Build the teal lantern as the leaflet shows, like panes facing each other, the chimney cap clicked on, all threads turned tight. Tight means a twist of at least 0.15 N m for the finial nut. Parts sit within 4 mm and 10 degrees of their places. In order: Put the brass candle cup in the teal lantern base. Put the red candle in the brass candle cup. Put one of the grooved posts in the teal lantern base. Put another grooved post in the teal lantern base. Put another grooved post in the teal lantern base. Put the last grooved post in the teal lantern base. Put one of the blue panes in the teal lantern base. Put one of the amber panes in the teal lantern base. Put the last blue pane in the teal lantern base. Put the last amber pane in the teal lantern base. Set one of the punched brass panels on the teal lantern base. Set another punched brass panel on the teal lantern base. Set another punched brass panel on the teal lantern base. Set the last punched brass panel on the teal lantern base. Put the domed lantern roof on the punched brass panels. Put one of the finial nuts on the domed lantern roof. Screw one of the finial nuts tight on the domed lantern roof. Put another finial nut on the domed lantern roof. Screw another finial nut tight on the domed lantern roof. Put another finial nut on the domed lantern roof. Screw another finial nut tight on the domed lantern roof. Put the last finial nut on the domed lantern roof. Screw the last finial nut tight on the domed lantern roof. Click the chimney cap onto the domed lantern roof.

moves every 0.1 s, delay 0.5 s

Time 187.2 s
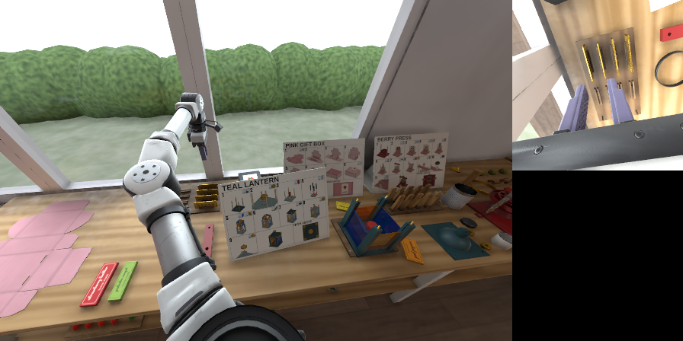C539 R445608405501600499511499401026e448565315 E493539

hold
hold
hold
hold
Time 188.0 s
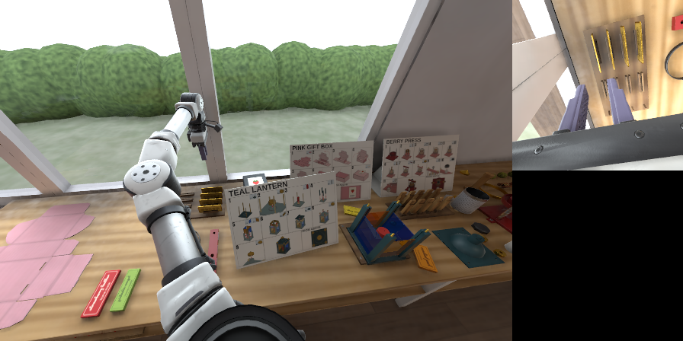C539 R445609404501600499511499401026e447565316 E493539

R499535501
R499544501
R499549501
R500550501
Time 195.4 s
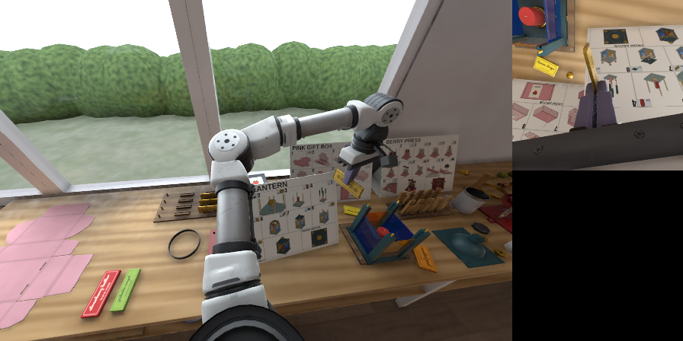C539 R579597348500600499407500462002e493555331 E493539

R527523488500508500500
R514520494500504499500
R504512499
R500505500
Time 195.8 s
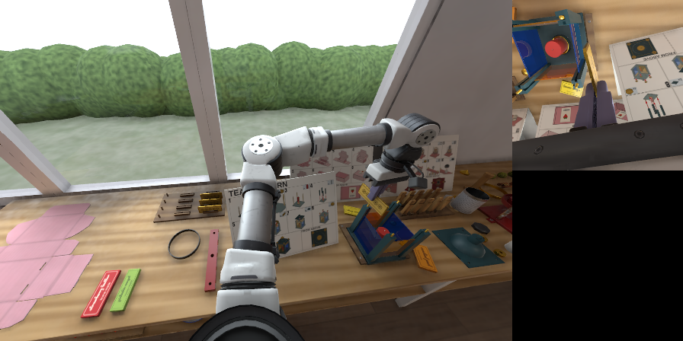C539 R599607340499600499402499481002e511560332 E493539

R500500500
hold
hold
hold
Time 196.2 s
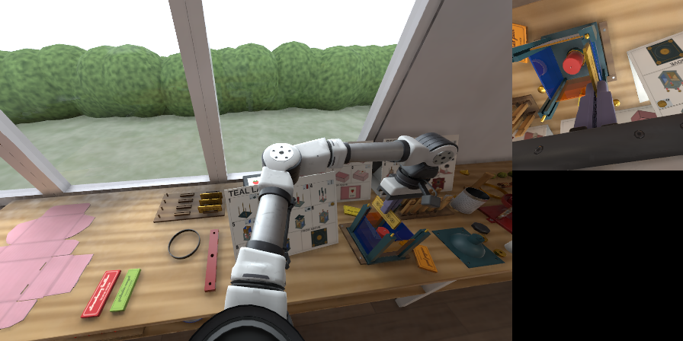C539 R606615336499600499401499489002e517564332 E493539

R499504501
R499508502
R500510501
R500509500
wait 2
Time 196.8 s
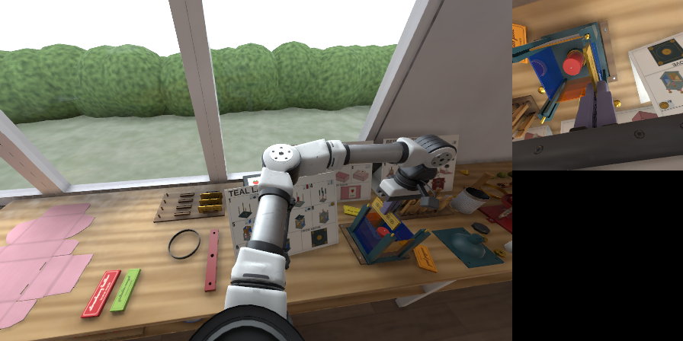C539 R606616336500600499401499489002e517565332 E493539

R500500501
hold
hold
hold
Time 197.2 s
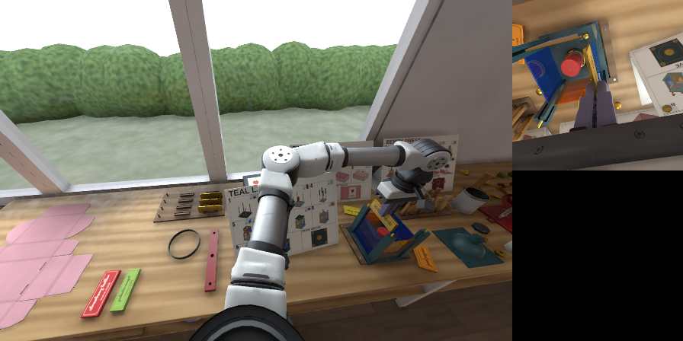C539 R606619337500600499401499489002e517566333 E493539

R500502500
R500505500
R500506500
R500505500
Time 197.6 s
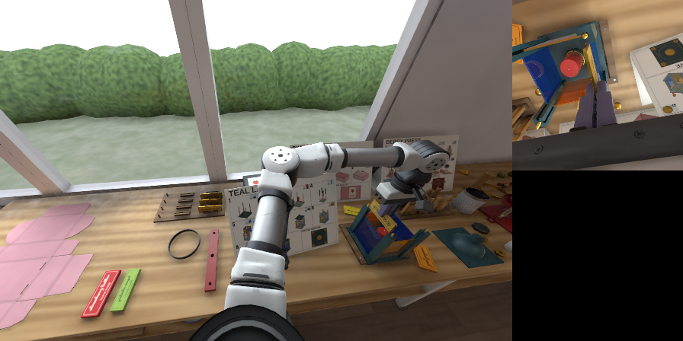C539 R606620337500600499401499489002e517566333 E493539

R500503500
hold
hold
hold
R501508500
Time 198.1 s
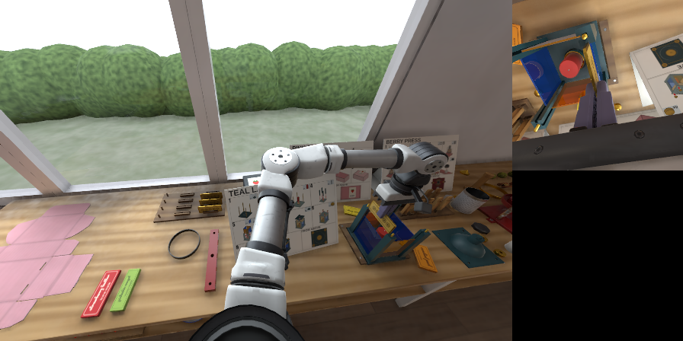C539 R606621337500600499401499489002e517567333 E493539

R501516500
R500519500
R500517500
R500514500
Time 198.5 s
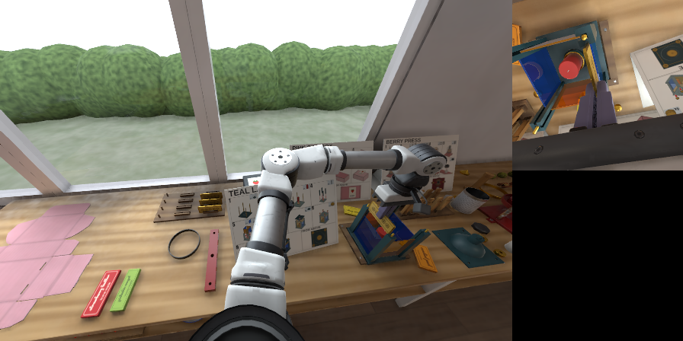C539 R606622337500600499401499489002e517567333 E493539

R500511500
R500507500
hold
hold
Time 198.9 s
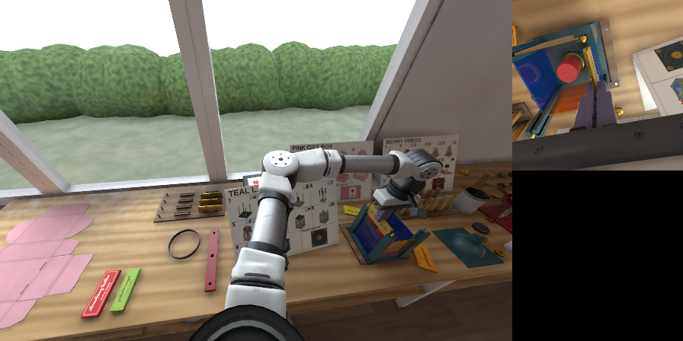C539 R606628337499600499401499489002e517571333 E493539

R500501500500500500516
hold
hold
hold
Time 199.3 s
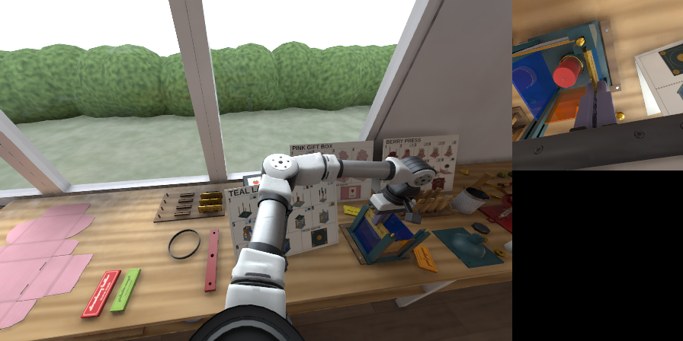C539 R607632337500600499401500489002e517572334 E493539

hold
hold
hold
hold
R500489500
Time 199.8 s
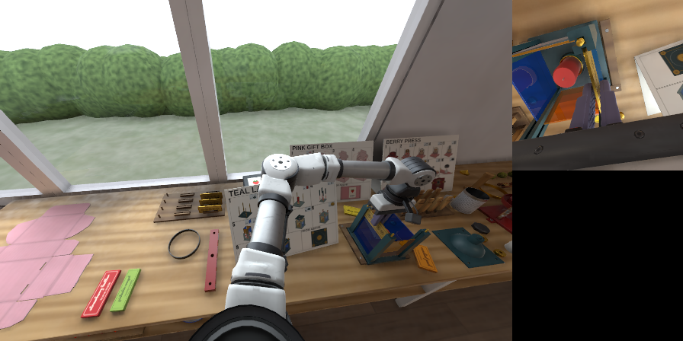C539 R606632337500600499401500489018e517572334 E493539

R499476500500500500508
R493463502500499500500
R484457505500496500500
R470462511499492500500
R459470516499488500500
R453477518500486501500e458492501
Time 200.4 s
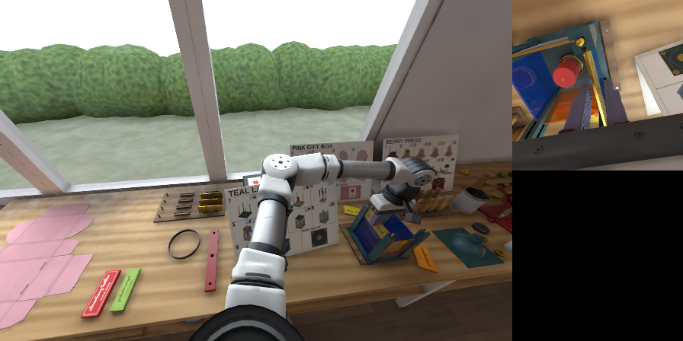C539 R606629337500600499401500489018e517570333 E493539

R452479518500486501500e458493499
R451480518500486500500e457491496
R451480518500486500500
R450482518499486501500
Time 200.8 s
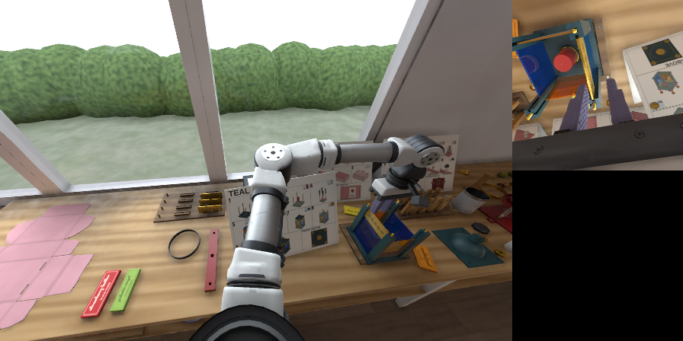C539 R600615339500600499401500483026e511564333 E493539

R450484519499486501500
R449488519500486501500
R448492519500486500500
R448495519500486500500
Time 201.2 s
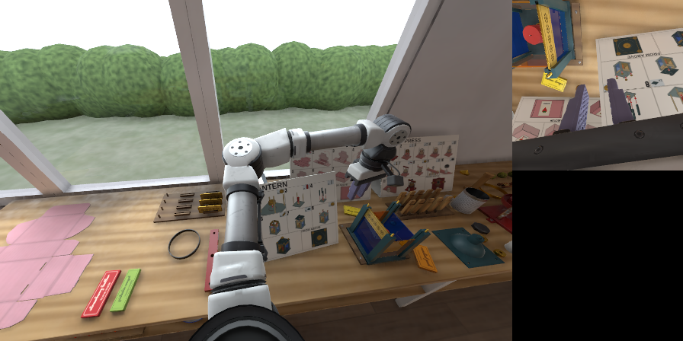C539 R580605346500600499407500463026e492560333 E493539

R448498520500487500500
R448499520500487501500
R448500520500486501500
R448502520500486501500
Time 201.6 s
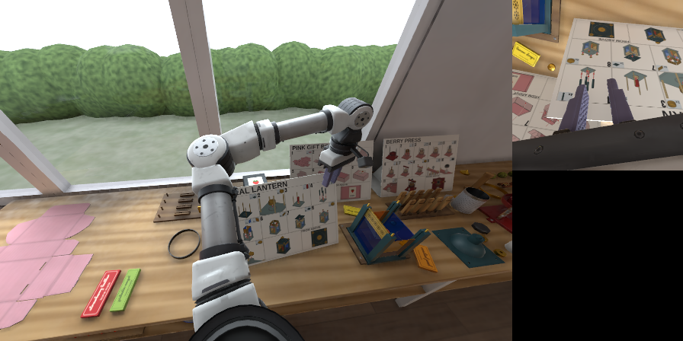C539 R556598355500600499418499443026e471556327 E493539

R447505520500486500500
R448508519500486500500
R449511519500486500500
R450516518500486501500
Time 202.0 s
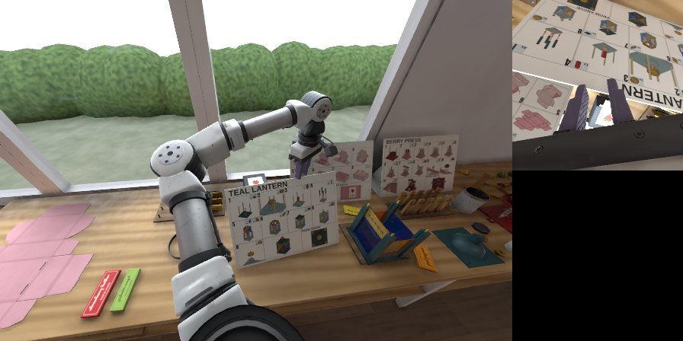C539 R535597363500600499430499428026e456557320 E493539

R451521518500486501500
R452523518500486500500
R453524518500486500500
R453524517500486500500
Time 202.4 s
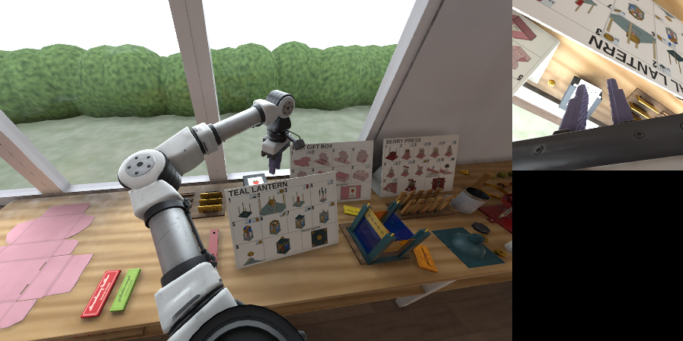C539 R513600371501600499446499416026e445559313 E493539

R453524518501487501500
R453524518501487501500
R452525517500486501500
R453524517500486500500
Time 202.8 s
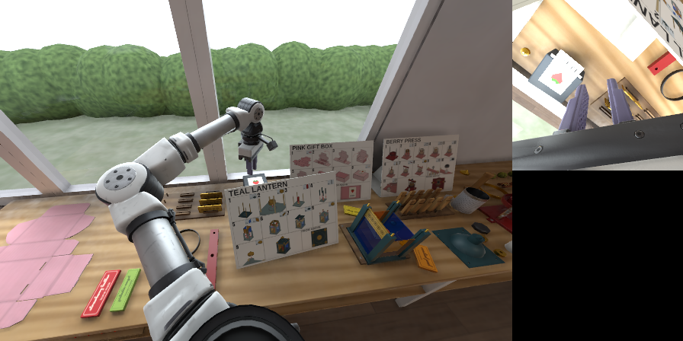C539 R495607377501600498462499407026e439563309 E493539

R453525517501486500500
R455528517501486500500
R459533515501486500500
R469539512500490501500
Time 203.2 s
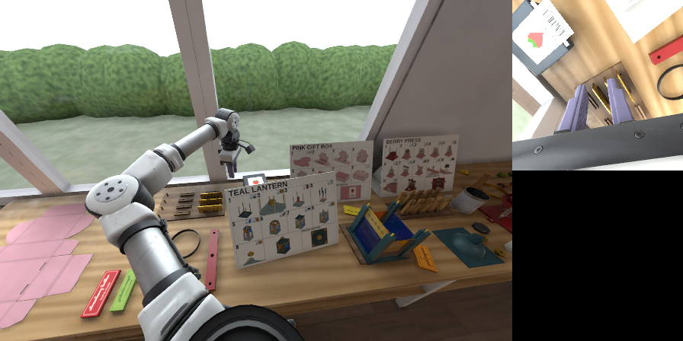C539 R473618385500600498484498401026e434569305 E493539

R478542508500495501500
R489536505
R495527502
R499514501
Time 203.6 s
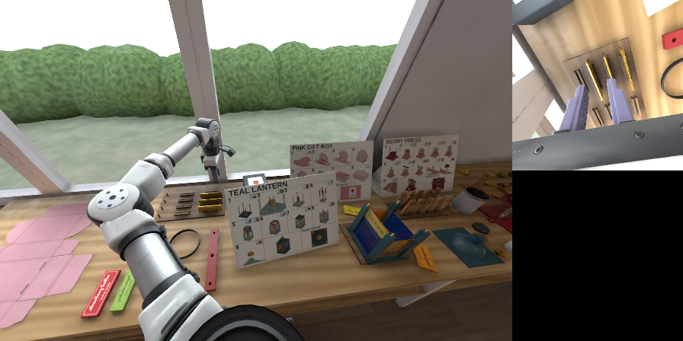C539 R454630392501600499504499400026e433575305 E493539

hold
hold
hold
hold
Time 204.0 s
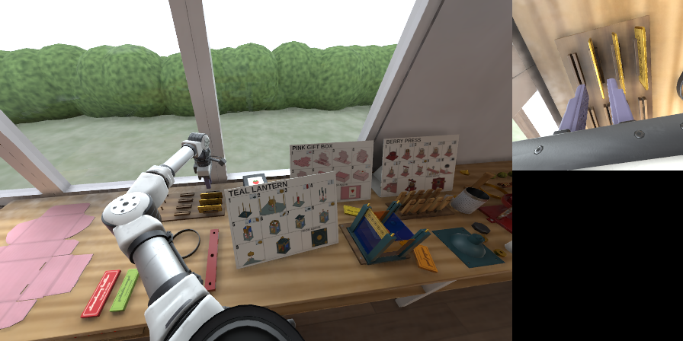C539 R446644395501600498511498401026e434581307 E493539

R501509500503500500496
R501518500505500500500
R501523500504500501500
R500523500503500501500
R500522500
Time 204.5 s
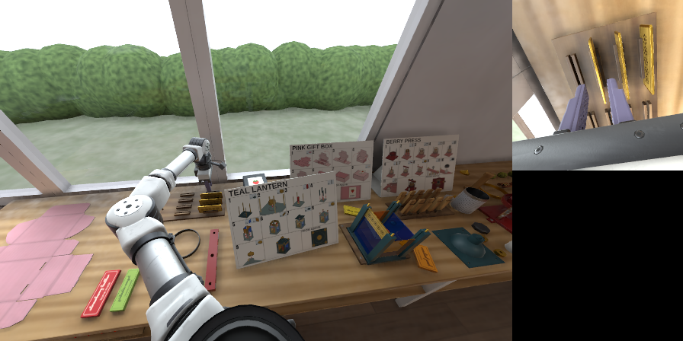C539 R446648395501600499511499401026e434583307 E493539

R500519500
R500510500
R500503500
R500500500
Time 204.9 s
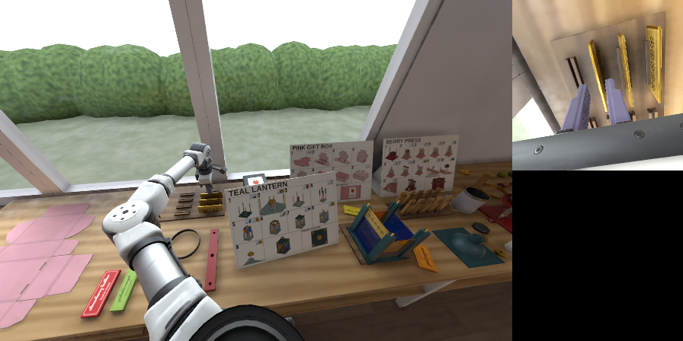C539 R446655395500600504511504401022e432587304 E493539

R501500500500500500478
hold
R500500500
hold
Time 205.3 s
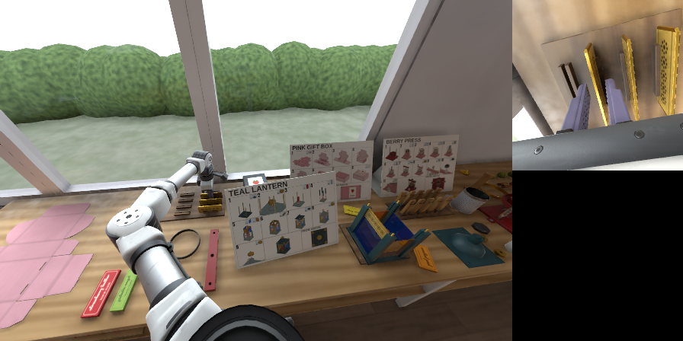C539 R446661395500600505511505401022e433590304 E493539

hold
hold
hold
hold
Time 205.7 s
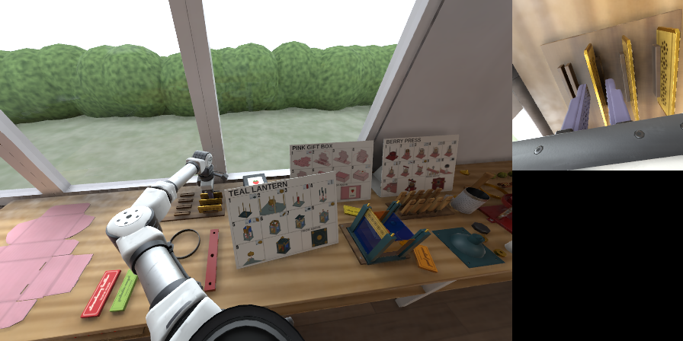C539 R446661395500600505511505401015e433590304 E493539

hold
hold
hold
hold
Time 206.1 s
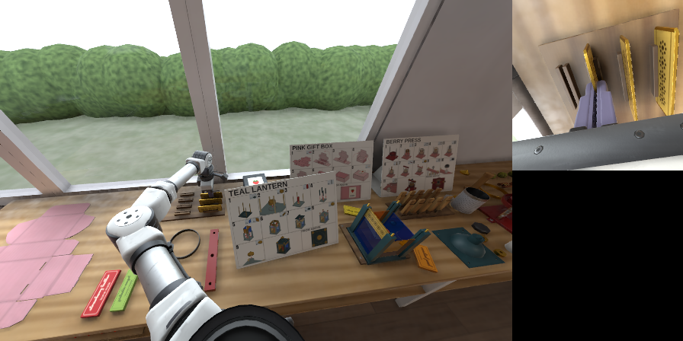C539 R446661395500600505511505401002e433590304 E493539

R500488500
R500475500
R500460500
R501451500e498479499
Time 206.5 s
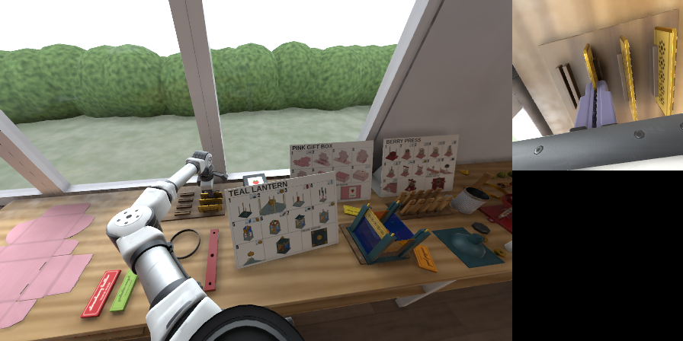C539 R446661395500600505511505401002e433590304 E493539

R505445499
R510445497
R519449494500504500500
R528454491500508500500
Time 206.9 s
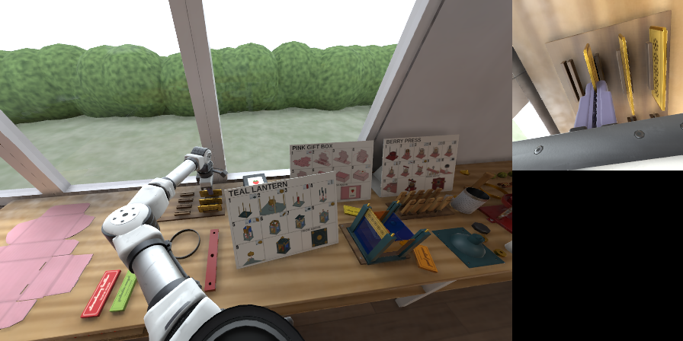C539 R446652395500600505511505401002e432585304 E493539

R538461489499510500500
R544467487499511500500
R547472486499512500500
R548473486500513500500
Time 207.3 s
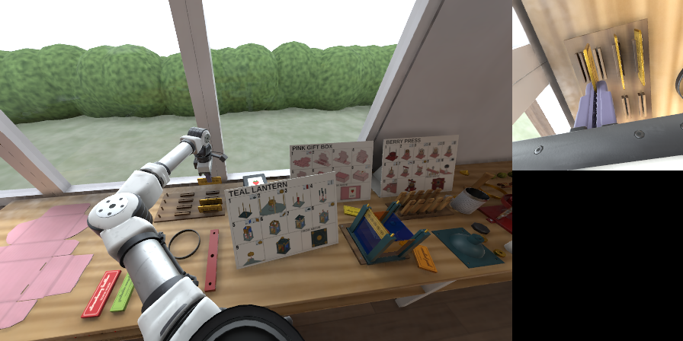C539 R449632395499600505511505401002e431578303 E493539

R549474486500513500500
R549474486499512500500
R548474486499512500500
R549474486499512500500
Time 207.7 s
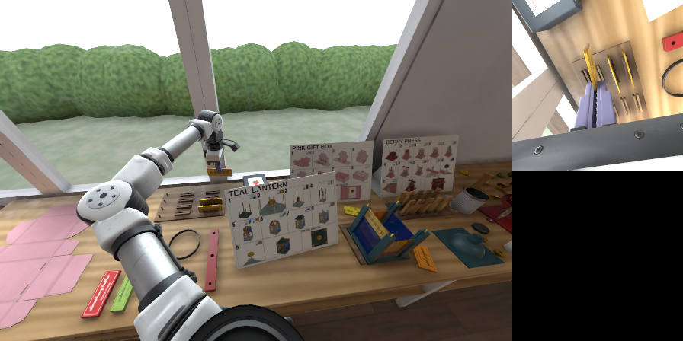C539 R467615389500600505493505400002e433567304 E493539

R549475485500512500500
R550477485500512500500
R551481484500512500500
R553485484499512500500
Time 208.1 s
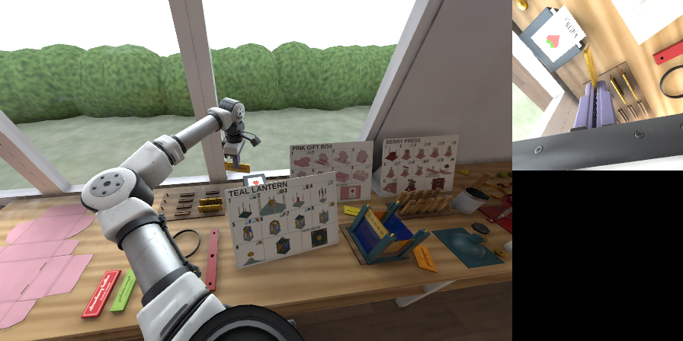C539 R487604383500600505475505403002e438561307 E493539

R554490484499513500500
R554493484499513500500
R554497484500512500500
R554499484500512500500
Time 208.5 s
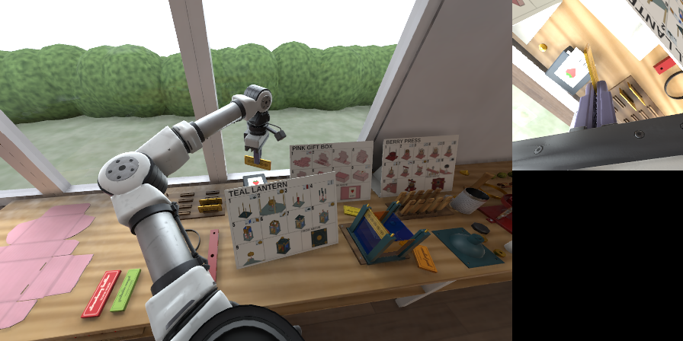C539 R508595377501600505459504409002e446555313 E493539

R555500484500512500500
R555500484499512500500
R555500484499512500500
R554500484500512500500
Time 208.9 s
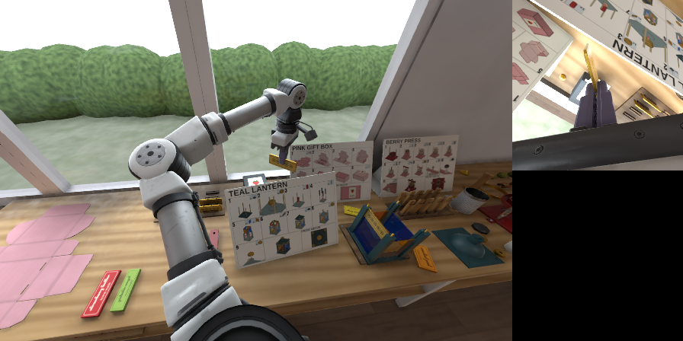C539 R531592371501600503443503418002e458553320 E493539

R554500483500512500500
R554501483500512500500
R554503483500512500500
R554505484500512500500
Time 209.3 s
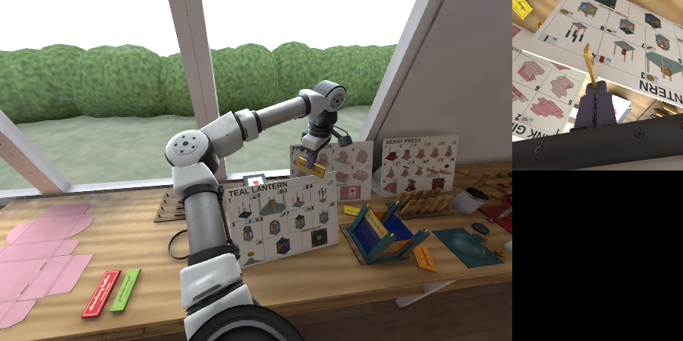C539 R551592365501600502431502428002e469552325 E493539

R554508484500512500500
R553511484499512500500
R552514484499512500500
R551517484500512500500
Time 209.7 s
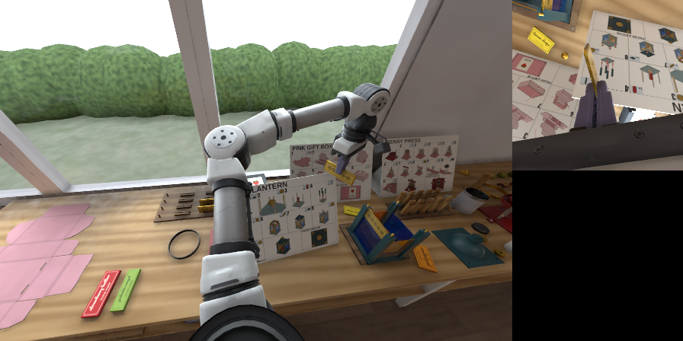C539 R576592357500600502418501442002e492551330 E493539

R551519485500512500500
R551519485500512500500
R551519485500512500500
R550520485500512500500
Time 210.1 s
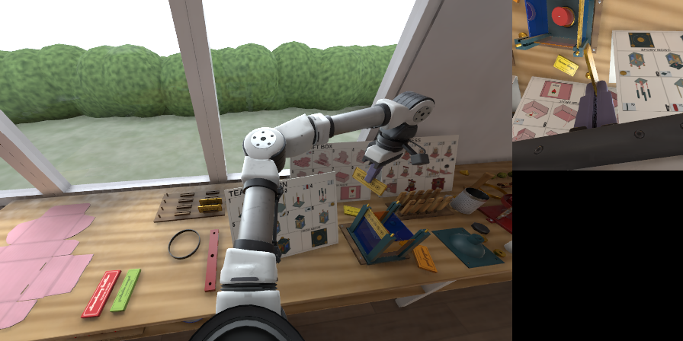C539 R596596352500600500410500456002e507553331 E493539

R545524486500511500500
R539526488500510500500
R524527493500506500500
R511523498
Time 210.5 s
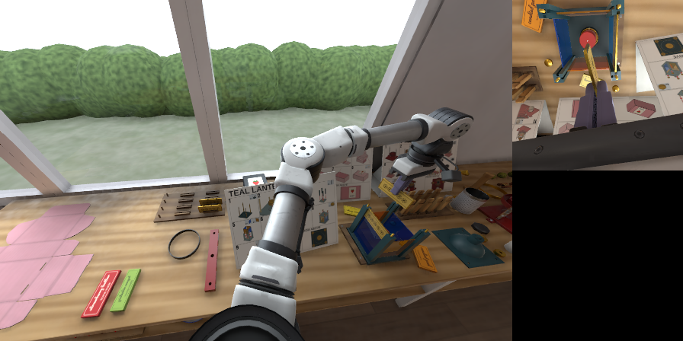C539 R620605345499600500403499474002e533559326 E493539

R502514501
hold
hold
hold
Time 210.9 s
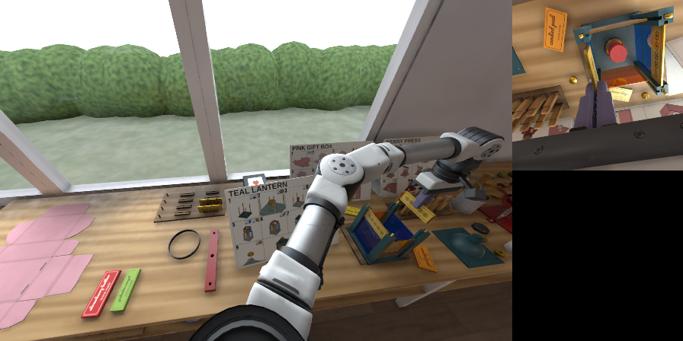C539 R635614340499600499401498487002e547564321 E493539

R500502501
R500503503
hold
hold
hold
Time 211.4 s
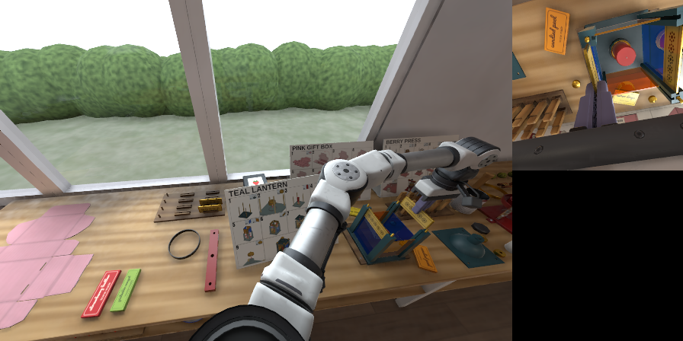C539 R636619340499600499401499487002e549567320 E493539

R500502500
R500505500
R500506500
R500505500
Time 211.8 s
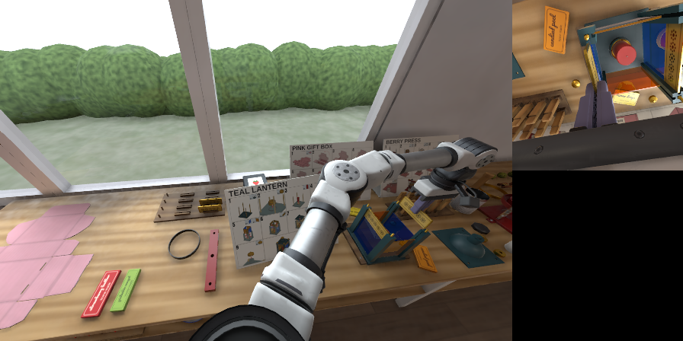C539 R636620340499600499401499487002e550567320 E493539

R500503500
hold
hold
R500508500
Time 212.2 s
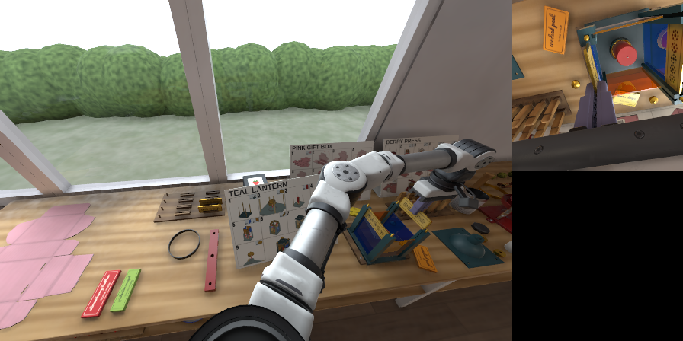C539 R636621340499600499401499487002e550568320 E493539

R500516500
R500520500
R500518501500500499500
R500515500
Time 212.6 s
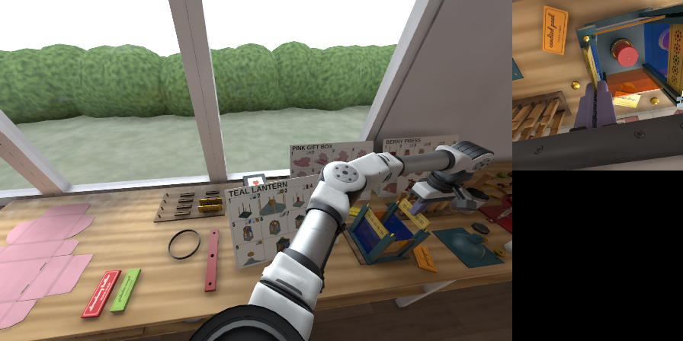C539 R636622340499600499401499487002e549568320 E493539

R500511500
R500507500
hold
hold
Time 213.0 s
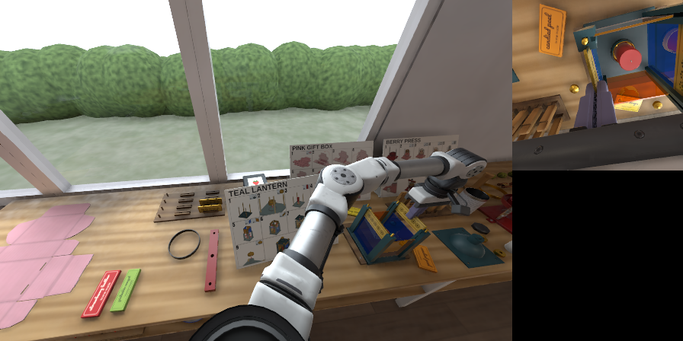C539 R636628340499600499401499487002e549571320 E493539

R500501500500500500516
hold
hold
hold
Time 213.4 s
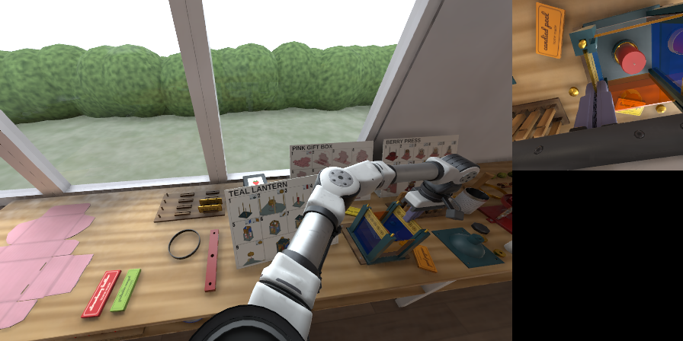C539 R636632340500600500401500487002e549573321 E493539

R500500500
hold
hold
hold
R500488500
